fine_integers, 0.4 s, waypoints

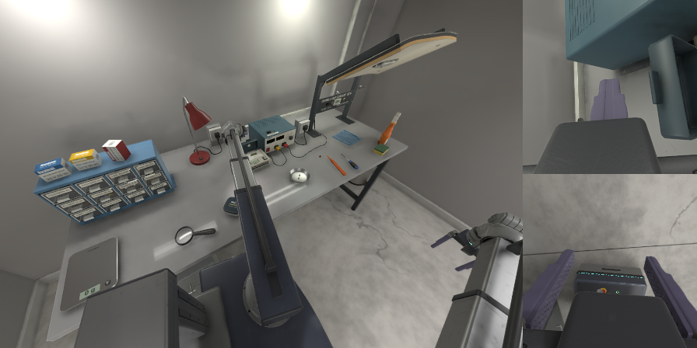R 747 54 909, 0 0 -100, 0 -100 0, 80. L 243 1018 1008, 51 64 -58, 12 -72 -69, 0. Camera -11 78 1611, 25 66 -71, 93 -36 0
74744,5361,90939,31401,0,-14,8000,24315,101788,100834,-22746,1200,-6875,0

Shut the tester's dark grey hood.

74777,5344,90918,31412,2,-13,8000,24163,103709,96536,-25309,-280,-5920,0
